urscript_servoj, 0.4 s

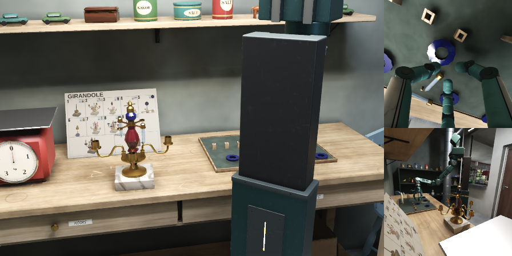R joints -31 32 69 41 -105 89, 445 298 68, 1 1 -100, 66 -75 0, 31, tips 0 -24 153, 20 12 153, -21 12 152. Torso joints 775. Base. Camera -1200 -399 761, 79 51 -34, 53 -85 -1
servoj([-0.5338, 0.5644, 1.2099, 0.7167, -1.8336, 1.5573])
rq_move(202)
set_thumb([0.000, -0.024, 0.153])
set_index([0.020, 0.012, 0.153])
set_middle([-0.021, 0.012, 0.152])
set_torso([0.775])
set_base([0.000, 0.000, 0.0000])

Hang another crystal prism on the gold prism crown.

servoj([-0.5061, 0.3893, 1.5309, 0.7525, -1.9789, 1.6271])
set_thumb([0.000, -0.023, 0.153])
set_middle([-0.020, 0.011, 0.152])
set_base([0.000, 0.000, 0.0002])
